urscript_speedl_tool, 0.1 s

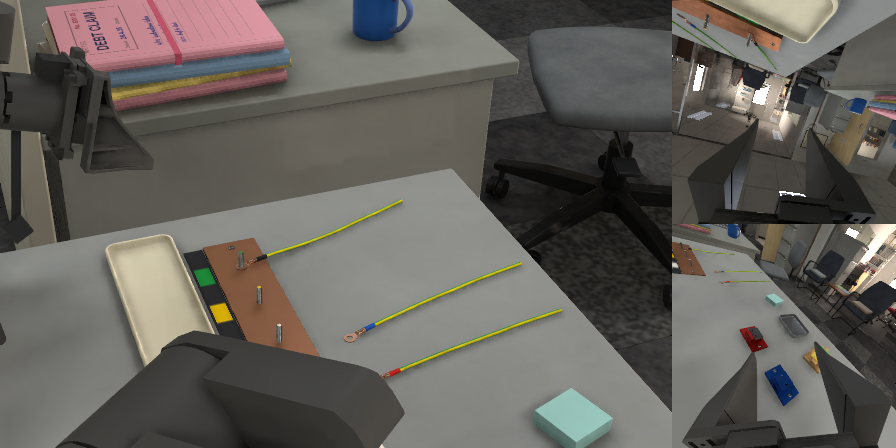R 133 575 391, 39 32 86, 82 -55 -17, 75. L -203 576 974, 87 29 40, -45 13 88, 63. Camera 696, 1 56 83, 100 -2 0

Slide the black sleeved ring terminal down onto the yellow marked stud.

speedl(in_tool([0.000, 0.000, 0.000, 0.00, 0.00, 0.00]), a=5) # right
rq_move(0) # right
speedl(in_tool([0.020, -0.061, 0.061, -0.13, 0.59, -0.11]), a=5) # left
rq_move(78) # left
